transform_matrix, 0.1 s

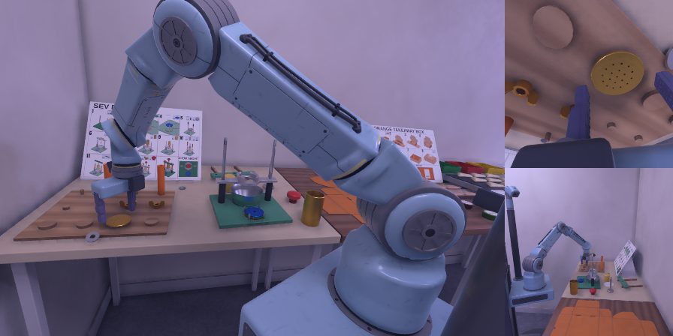R 570 290 43, 1 0 -100, -40 91 0, 65. Base. Camera -34 405 351, 72 -62 -30, -62 -77 10
matrix: -0.914 -0.405 0.007 0.570 -0.405 0.914 0.004 0.290 -0.008 0.001 -1.000 0.043; gripper: 0.065
base: 0.000 0.000 0.000

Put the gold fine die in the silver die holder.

matrix: -0.911 -0.413 0.006 0.569 -0.413 0.911 0.001 0.291 -0.006 -0.001 -1.000 0.030
